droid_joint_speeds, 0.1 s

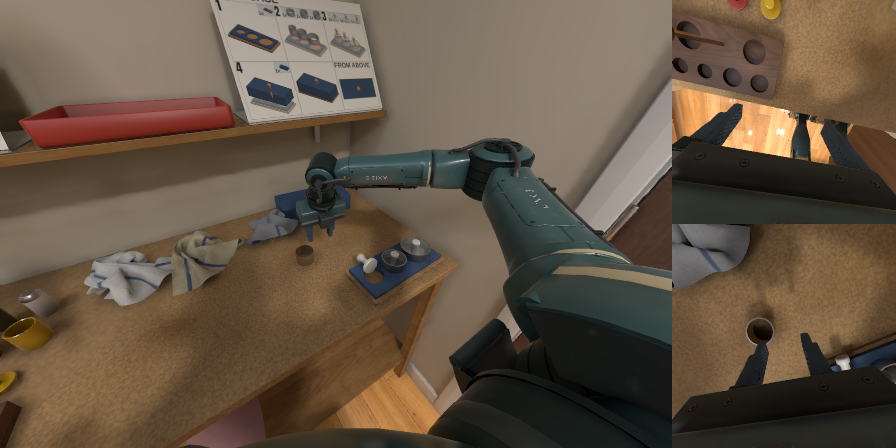R joints 98 49 -102 96 -99 76 -123, 540 -262 141, 26 -6 -96, -15 -99 2, 46. L joints 124 69 -108 113 107 -98 44, 388 319 258, 0 0 -100, 0 -100 0, 110. Torso joints 336. Base. Head -32 36. Camera 104 -46 520, 69 -43 -58, -52 -85 0

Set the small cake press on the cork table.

[-0.06, -0.10, 0.06, -0.55, 0.64, 0.42, -0.69, 0.58, 0.00, 0.00, 0.00, 0.00, 0.00, 0.00, 0.00, 0.00, 0.000, 0.000, 0.000, 0.00, 0.00, 0.00]
